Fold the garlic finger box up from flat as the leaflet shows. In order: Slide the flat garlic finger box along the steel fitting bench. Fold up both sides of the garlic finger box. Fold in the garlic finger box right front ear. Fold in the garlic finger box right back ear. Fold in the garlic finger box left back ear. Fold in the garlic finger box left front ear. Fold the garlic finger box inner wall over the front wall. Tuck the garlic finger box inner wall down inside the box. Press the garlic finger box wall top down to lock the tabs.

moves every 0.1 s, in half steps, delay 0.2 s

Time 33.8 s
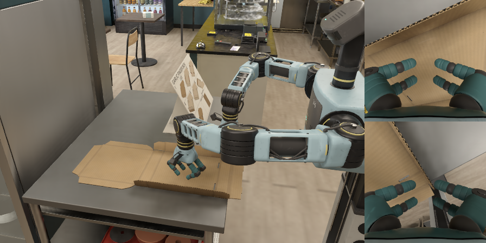C529 R549678519500600501570500572029t519477609i519522609m481522609r481478609e588611583 L504686483501600500409501542029t519523610i519478609m481477609r481523609e538609420

R505504497 L500526502
hold
hold
hold
L502510499500500500500
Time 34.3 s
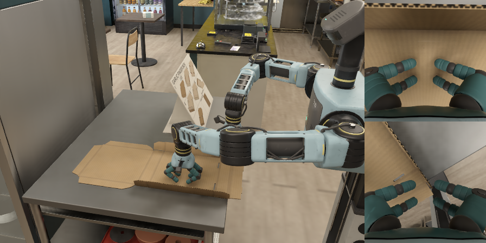C529 R551680518500600501571500571029t519477609i519522609m481522609r481478609e588612583 L502692485500600500402500521028t519522609i519478609m481478609r481522609e538612422

Lm500500501
Li500499501
R498500501 Lt500501501r500501501
hold
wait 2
R506536500498502500500
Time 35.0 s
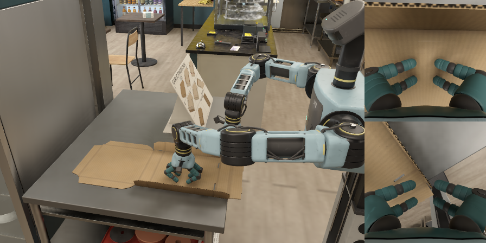C529 R550680518500600501571500571029t519477609i519522609m481522609r481478609e588612583 L502692485500600500402500520028t519522609i519478608m481478608r481522608e538612422

R507568496498506500500 Li500498502m500500502r500502502
R500568469498518500500
R488544441500532500500
R473516429500544500500 Lt500501502m500499502
R460500432500550502500
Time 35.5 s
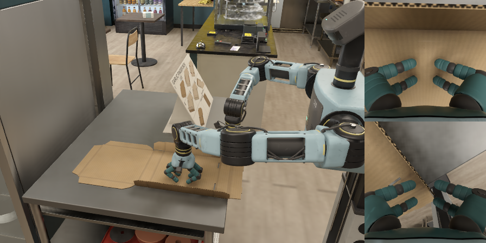C529 R551688516501600500575500567029t519477609i519522609m481522609r481478609e585617580 L502692485500600500402500520028t519522609i519478609m481478609r481522609e538612422

R446494447500554502500
R435494463500556502500e465500452 Li500497502
R428496484500554502500 L502510499
R425502501500552502500
R429506521500552502500 Lt500502501r500502502
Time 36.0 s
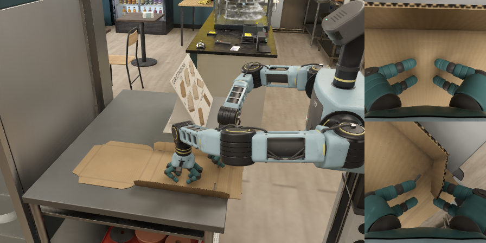C529 R541689505501600500593500537029t519477609i519523609m481522609r481478609e577618570 L502692485500600500402500520028t519522609i519478609m481478609r481522609e538612422

R435508535500550500500
R449510545500548502500i500499499 Lr500503502
R461508548500544502500
R475506541500536502500
R486504531500526500500
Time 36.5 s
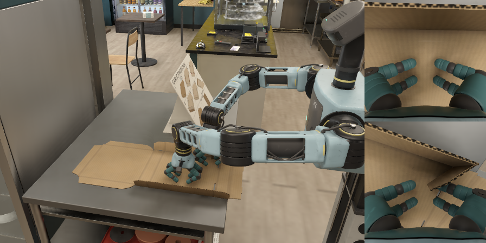C529 R528690510500600500600500502029t519477609i519523609m481522609r481478609e576619568 L502692485500600500402500520028t519522609i519478609m481478609r481522609e538612422

R493502519
Lm500498502
Li500496502
R502498499
R506482485502496500500
